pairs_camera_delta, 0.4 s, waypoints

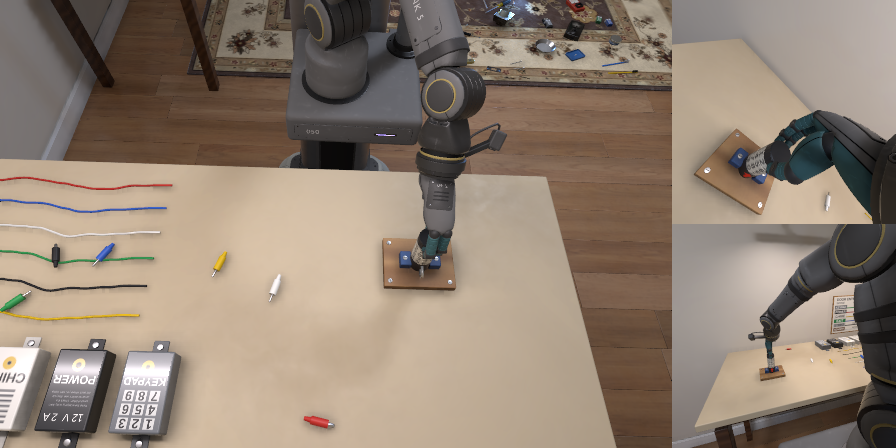R 144 21 645, -2 47 88, -11 87 -47, 24, tips 11 22 104, 21 58 105, 6 59 105. Base. Camera 677, 2 -48 -88

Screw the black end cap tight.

position x=-1 y=+1 z=-1 rotation rx=-1.0 ry=+10.8 rz=+20.5 grip=-15 thumb thumb_x=+6 thumb_y=+34 thumb_z=-15 index index_x=-3 index_y=-18 index_z=-6 middle middle_x=-1 middle_y=-18 middle_z=-7 | base forward=+0 left=+0 turn_left=+0.0
